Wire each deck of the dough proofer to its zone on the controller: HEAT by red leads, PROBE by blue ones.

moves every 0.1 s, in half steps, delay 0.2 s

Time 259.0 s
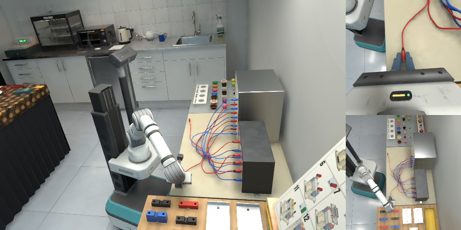C529 R486725481509582557599500484016e441657530

hold
R500490500
R500480500
R500470500500504500500
R500466500500510500500
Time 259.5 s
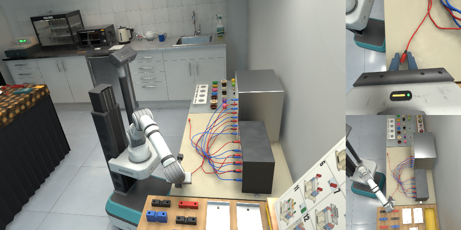C529 R486724481509582557599500484021e441657530

R502474502500520500500
R502486502500530500500
R502494502500536500500
R502496500500538500500
R502498500500538500500
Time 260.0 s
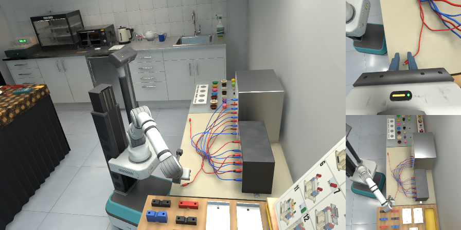C529 R486718481517582555596500471021e439654532

R504500500500538500500
R502498502500538500500
R502500502500538500500
R502500500500538500500
R502500500500538500500
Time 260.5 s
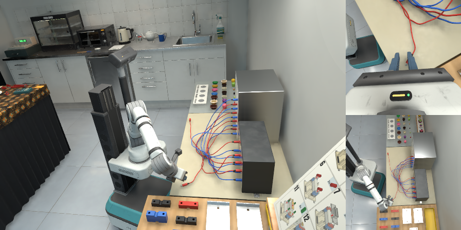C529 R487717481535582546580500440021e433648538

R502500500500538502500
R502498500498538502500
R502498500498538500500
R500498500500538500500
R502500500500540500500
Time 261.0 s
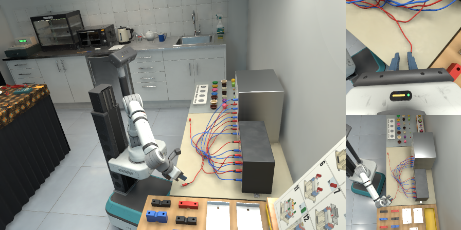C529 R487717481548582531554500416021e428641546

R502500500500538500500
R500500502500538500500
R500500500500538500500
R502498500500538500500
R500500500500538502500
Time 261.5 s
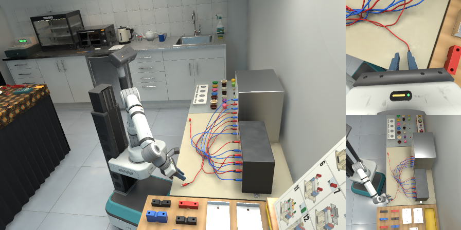C529 R488717481556582512521500402021e425636556

R500502500500538502500
R500500500500538500500
R500498500500538500500
R500498500500538500500
R500500500498538500500
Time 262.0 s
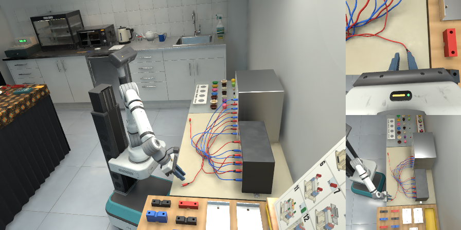C529 R488717481557582492485500401021e423632565

R498500500500538500500
R498500500500538502500
R498500500500538502500
R500500502500538500500
R498500500500540500500
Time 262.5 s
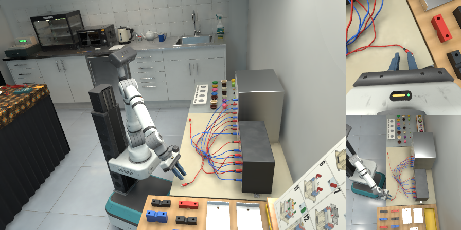C529 R487717481550582472452500412021e421630573

R498500500500540500500
R498500500500538500500
R498500502500538500500
R498500500500540500500
R498498500500540500500
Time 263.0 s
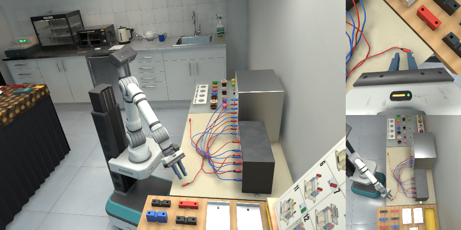C529 R487717481538582457425500434021e421629578

R496498500500540500500
R496498502500540500500
R496500502500540502500
R498500500500540502500
R498500500500540500500
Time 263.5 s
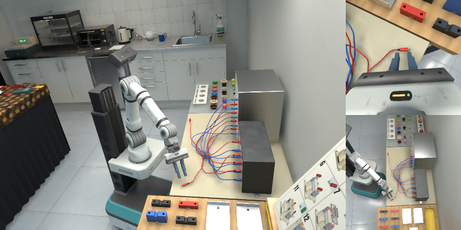C529 R487717482521582446406500465021e423629579

R498500502500538500500
R496500504500538500500
R498502502500536500500
R498504502500532500500
R500506502500520500500
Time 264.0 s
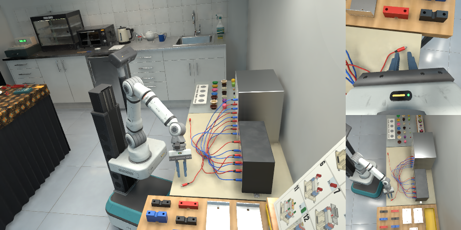C529 R486717482500582443400500500021e428630577

R498506502500510500500
R498504500
hold
hold
hold
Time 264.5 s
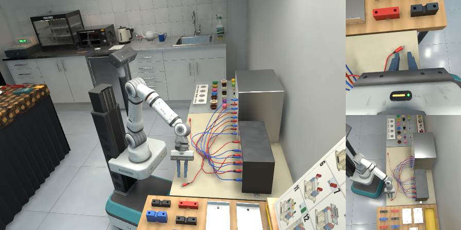C529 R486718482491582443401500516021e431631575

R500498500500504500500
R500496498500510500500
R502494496500518500500
R502494494500524500500
R504496492500532500500
R504496492498536500500
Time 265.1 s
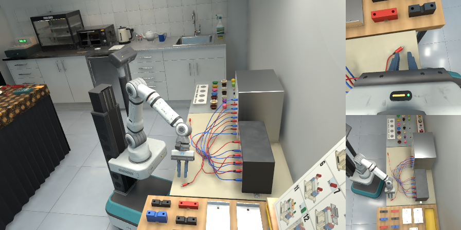C529 R486718482487582444403500523021e432632573

R504498492500536500500
R504498492500536500500
R504500490500536500500
R504500490500536502500
R504498490500538502500
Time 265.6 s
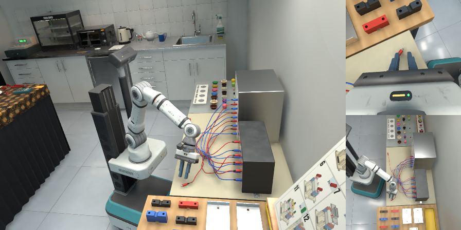C529 R487717480470582451415500552021e440636567

R504498492500538500500
R504500492500536500500
R504498492500536500500
R506500492498536500500
R504502492498534500500
